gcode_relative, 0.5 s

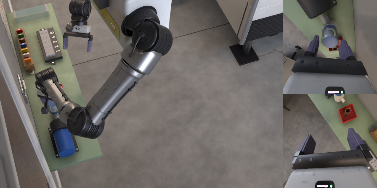R 151 -185 204, 42 55 -72, 79 -61 0, 94. L 348 -35 127, 1 -1 -100, 70 -71 1, 59. Base. Camera 546 993 1803, -28 -44 -85, -87 50 2

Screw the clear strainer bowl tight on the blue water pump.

T2 G91 G1 X-18.2 Y-26.6 Z52.0 A-14.2 B-10.8 C1.2 S93.5
